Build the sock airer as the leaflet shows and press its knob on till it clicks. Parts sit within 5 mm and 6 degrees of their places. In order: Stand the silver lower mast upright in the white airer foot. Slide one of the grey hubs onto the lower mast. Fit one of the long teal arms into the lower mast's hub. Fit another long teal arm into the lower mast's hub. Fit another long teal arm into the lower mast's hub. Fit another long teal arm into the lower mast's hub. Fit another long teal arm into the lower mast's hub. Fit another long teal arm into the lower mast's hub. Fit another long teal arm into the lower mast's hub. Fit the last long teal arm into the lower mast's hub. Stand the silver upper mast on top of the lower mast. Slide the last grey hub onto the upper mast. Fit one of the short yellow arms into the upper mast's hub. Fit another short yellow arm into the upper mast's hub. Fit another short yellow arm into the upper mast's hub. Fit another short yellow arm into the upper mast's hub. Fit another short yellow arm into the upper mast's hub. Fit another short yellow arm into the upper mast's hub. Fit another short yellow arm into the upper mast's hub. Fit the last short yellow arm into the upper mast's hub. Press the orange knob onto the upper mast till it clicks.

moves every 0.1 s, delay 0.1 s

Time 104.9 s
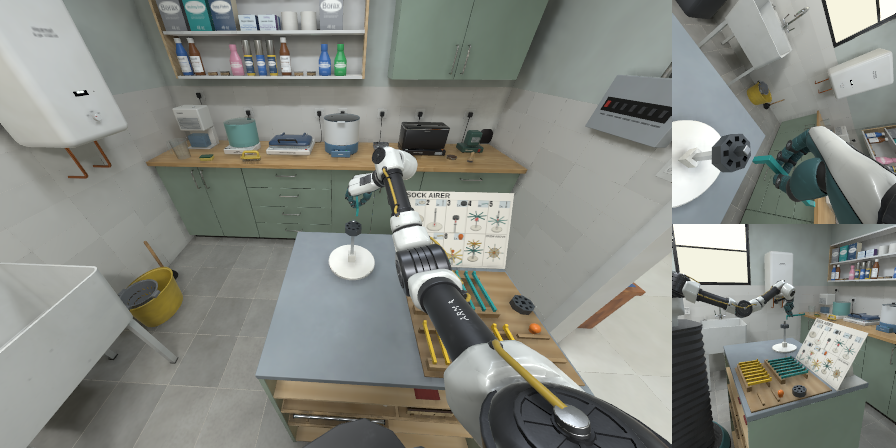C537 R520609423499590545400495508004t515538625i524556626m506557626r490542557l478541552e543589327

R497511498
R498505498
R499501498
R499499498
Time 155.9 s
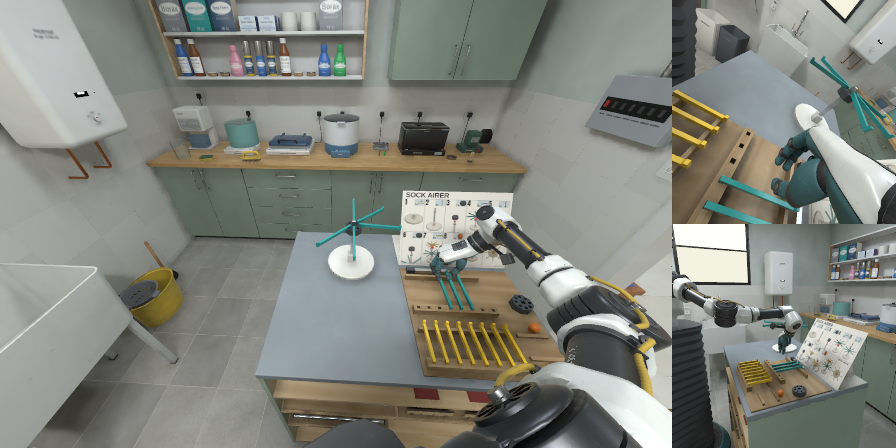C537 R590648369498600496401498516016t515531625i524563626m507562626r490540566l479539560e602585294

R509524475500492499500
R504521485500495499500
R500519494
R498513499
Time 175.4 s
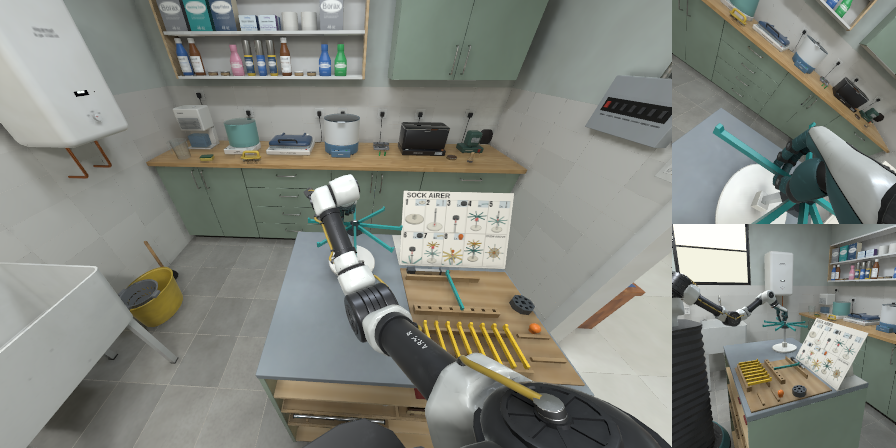C537 R504621413498600504508496600004t515537625i524556626m507556625r490542557l478542552e518607315

hold
Rt501505499i499497499m500498499
R500499498t500501500i500499500m500499500
Rt500498500i500502500m500502500
Rt500496500i500504500m500504500
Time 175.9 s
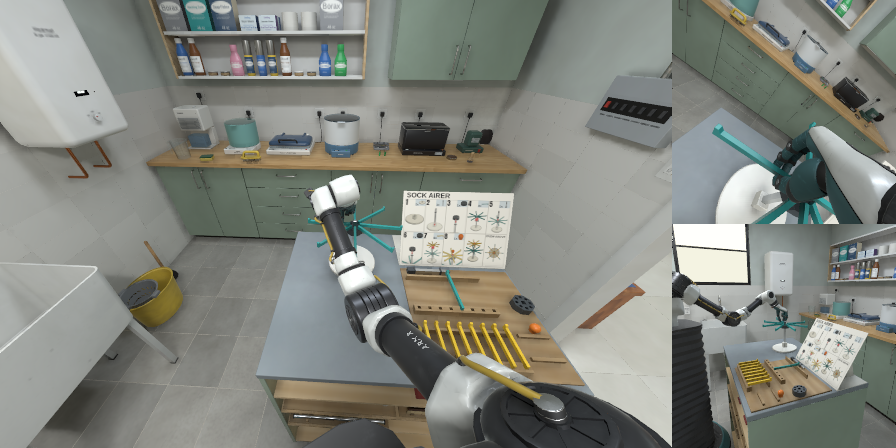C537 R504622413498600504508496600006t515536625i524557626m507557626r490542557l478542552e518607314

Rt500494499i500507499m500506499r500500502l500499501
R499497498t500496500m500505500r500498503l500500503
R499491498t500498500i500503500r500499506l501498505
R500484498l500499503
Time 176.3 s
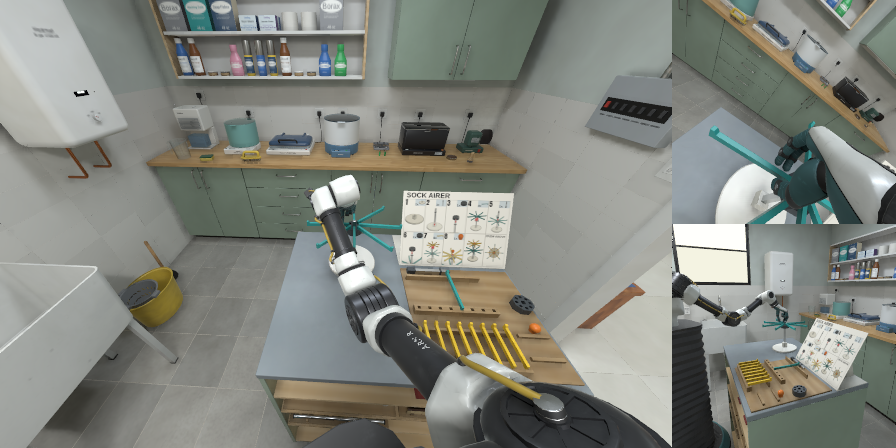C537 R504621413498600504508496600017t515531625i524563625m507563625r490540560l478541555e518606315

R504477497501503501500r500500503
R511475494501507502500m500499500r500500502l500500502
R524476491501512503500r500500502
R536480487501516503500r500500502
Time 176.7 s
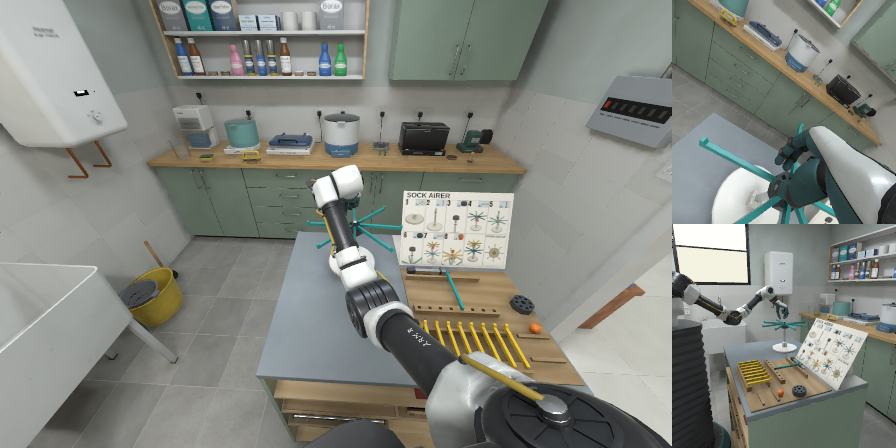C537 R510611411496600506518495598017t515531625i524563626m507562625r490540564l478540558e520605316

R546489484501518503500r500500502l501500501
R550499483501519503500
R551507481500519502500
R550511480499519502500l500499501
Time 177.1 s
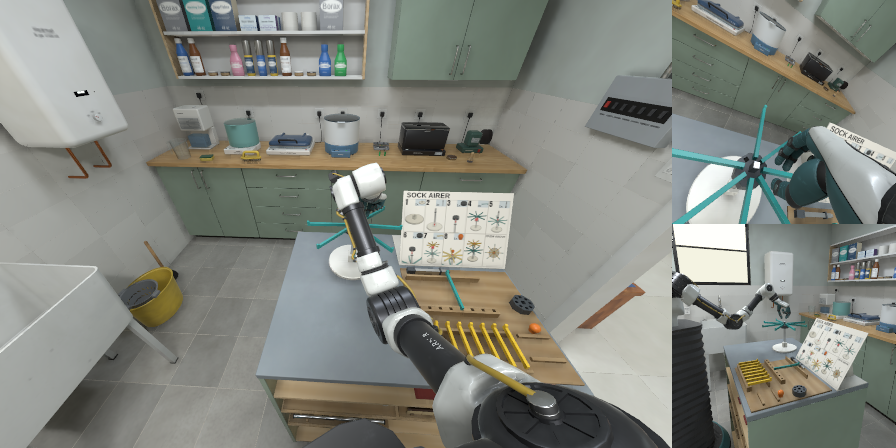C537 R528610405494599509541494591017t515531625i524563626m507562625r490540566l479540559e530610315

R548515480499518502500
R547518479499518501500
R545521477499518500500
R543523476499518500500
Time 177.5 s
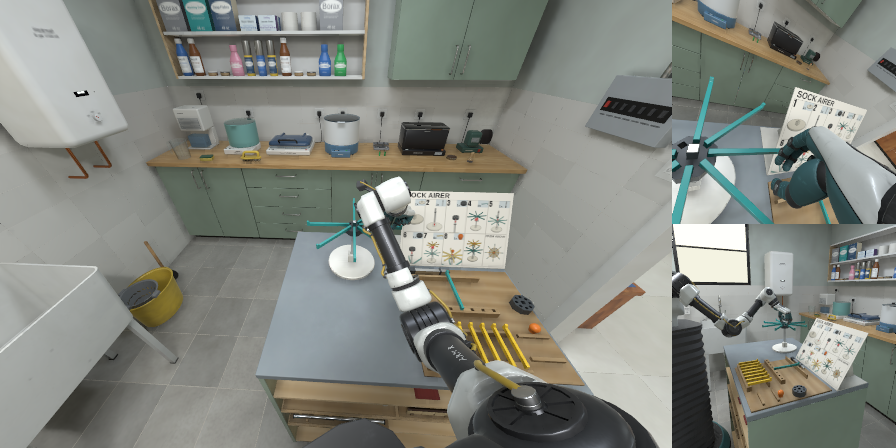C537 R551619395494599510567497574017t515531625i524563626m507562625r490540566l478539559e552617307

R543525475499519501500
R543525475499519501500
R541525475499518500500
R541525475499519499500
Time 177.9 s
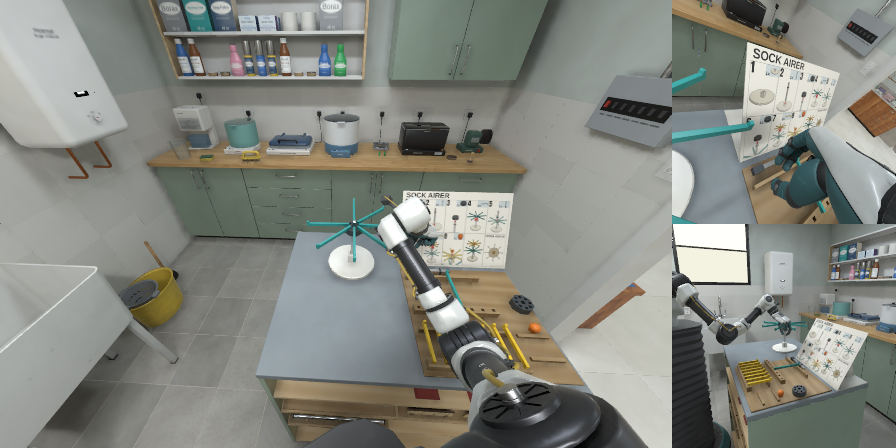C537 R567629386495599510583498556017t515531625i524563626m507562625r490540566l478539559e566618299

R540525474499519499500
R540526474498519500500
R538525474499519500500
R537525474499519499500
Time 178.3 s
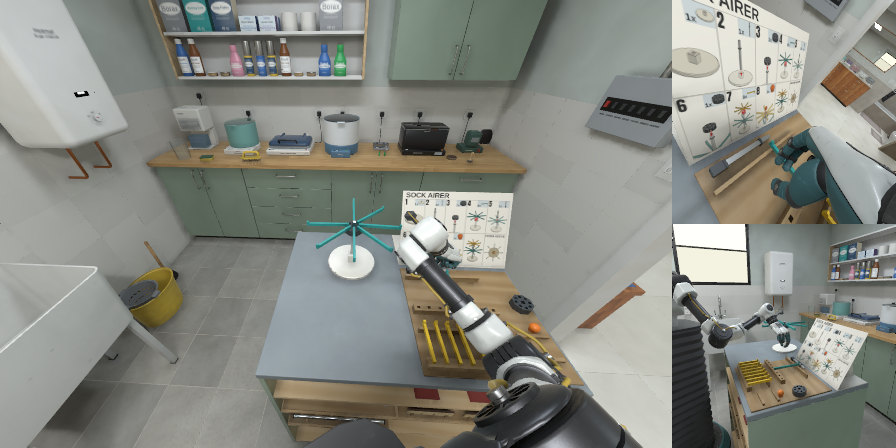C537 R586642374498600510596499528017t515531625i524563626m507562625r490540566l478539559e586613287

R535525474499520499500
R532524476500519500500
R525522479501516501500
R518519483501513501500
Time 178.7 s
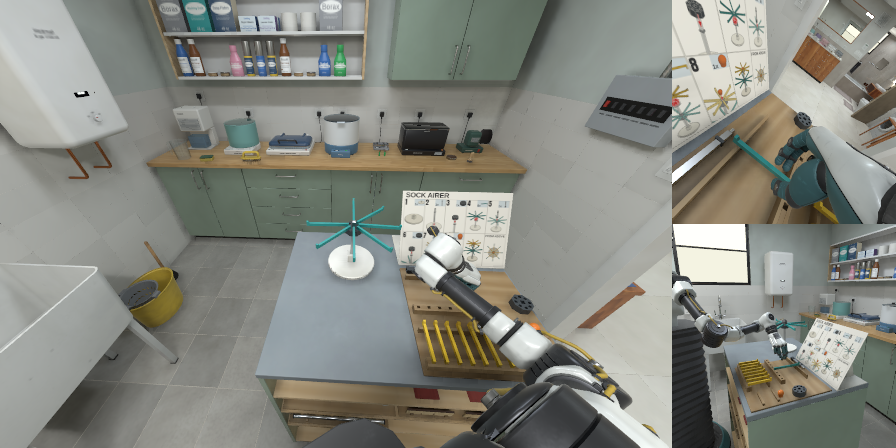C537 R600653364501600510600499501017t515531625i524563626m507562625r490540566l478539559e596607280

R510518490500508501500
R503518496
R499514499500501500500
R498508500
